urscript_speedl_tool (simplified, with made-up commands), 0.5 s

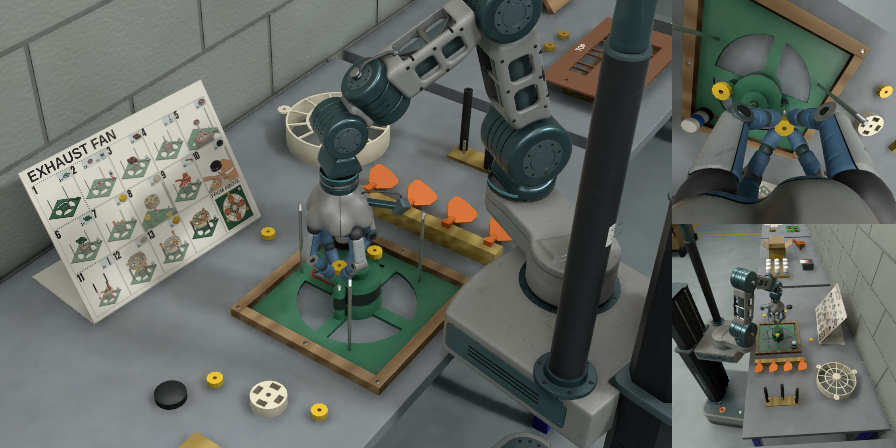R 2 1103 1274, 0 100 0, -85 0 -52, 19, tips 0 -18 156, 19 0 156, 0 19 156, -19 0 156. Base. Camera 2024, 0 63 78, 100 0 0

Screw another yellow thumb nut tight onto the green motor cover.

speedl(in_tool([0.000, 0.000, 0.051, 0.00, 0.00, 0.00]), a=5)
rq_move(249)
set_thumb([0.000, 0.000, 0.000])
set_index([0.000, 0.000, 0.000])
set_middle([0.000, 0.000, 0.000])
set_ring([0.000, 0.000, 0.000])
set_base([0.000, 0.000, 0.000])
